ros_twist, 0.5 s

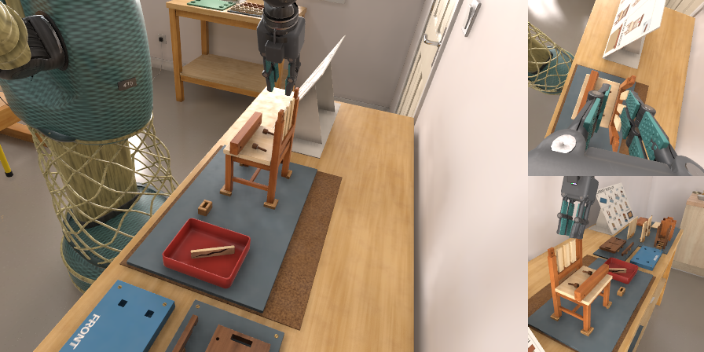R 703 68 310, -14 39 -91, 94 33 -1, 29. Camera 1107 -550 612, -45 65 -61, 78 62 8

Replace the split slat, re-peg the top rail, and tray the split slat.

twist: {linear: {x: -0.100, y: -0.040, z: -0.051}, angular: {x: -0.59, y: -0.22, z: 0.00}}
gripper: {position: 0.034}
